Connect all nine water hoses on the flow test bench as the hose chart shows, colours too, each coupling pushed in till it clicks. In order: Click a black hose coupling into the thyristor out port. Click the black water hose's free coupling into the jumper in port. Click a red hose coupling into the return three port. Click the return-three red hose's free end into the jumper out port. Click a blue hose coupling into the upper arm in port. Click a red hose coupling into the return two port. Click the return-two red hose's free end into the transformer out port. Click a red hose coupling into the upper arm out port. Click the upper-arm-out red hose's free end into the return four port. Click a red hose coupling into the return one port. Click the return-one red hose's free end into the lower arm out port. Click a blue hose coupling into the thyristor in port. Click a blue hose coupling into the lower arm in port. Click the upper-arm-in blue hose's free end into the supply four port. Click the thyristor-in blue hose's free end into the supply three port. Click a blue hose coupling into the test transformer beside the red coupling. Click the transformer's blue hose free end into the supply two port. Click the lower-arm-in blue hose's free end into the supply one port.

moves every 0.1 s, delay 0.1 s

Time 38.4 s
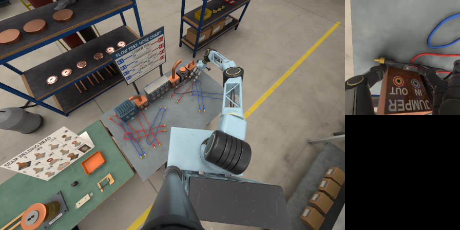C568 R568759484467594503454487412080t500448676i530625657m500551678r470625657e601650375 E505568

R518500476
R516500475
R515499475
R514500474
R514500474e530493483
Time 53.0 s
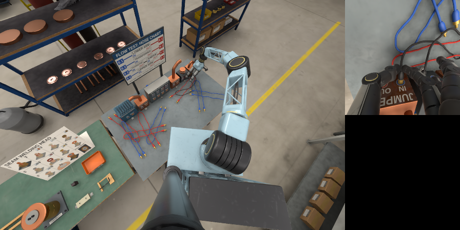C568 R561752472480597489427478435001t500484677i530595676m500508679r470594676e597635379 E505568

R489499509
R493499506
R498499501e506501499
R502499497
R501499497
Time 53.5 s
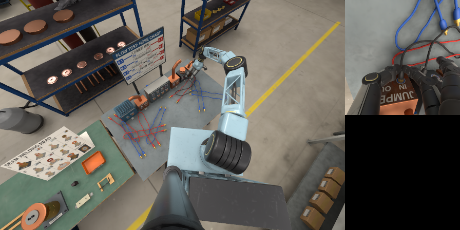C568 R560752474481598489428478434000t500484677i530595676m500508679r470594676e596636379 E505568

R500499499
hold
R500499501
Rm500468481r500501500
R499498501t500517492i500508496m500478487r500508497
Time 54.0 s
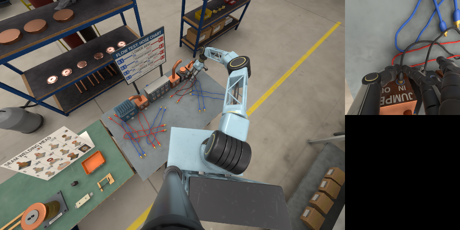C568 R561752472480597489428478434000t500484677i530595676m500508679r470594676e599634378 E505568

R498497500t500503497i500520489m500497496r500519490
Rt500494499i500523486m500511499r500522487
R500496500t500492499i500519487m500513500r500519487
R505491495i500512490m500513501r500513490
R509485486500498500500t500496500i500507494m500506501
